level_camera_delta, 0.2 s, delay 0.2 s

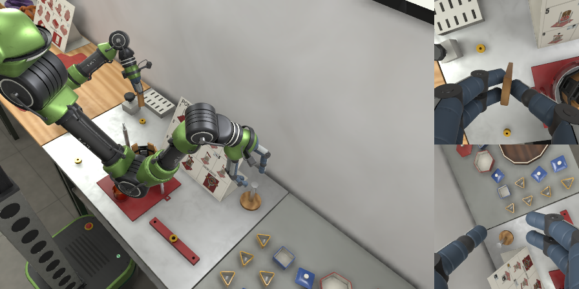R 140 725 534, 36 92 -12, -86 28 -43, 42, tips 0 -30 145, 12 29 147, -12 29 146. L -277 955 1132, 10 98 18, 44 12 -89, 3, tips 0 10 144, 12 -9 146, -12 -10 146. Base. Camera 1291, 5 75 66, 100 -6 0

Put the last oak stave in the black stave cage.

R500500500500500500501t500500500i500500500m500500500 L517504369500521500498t500487494i500512495m500510495 B500500500
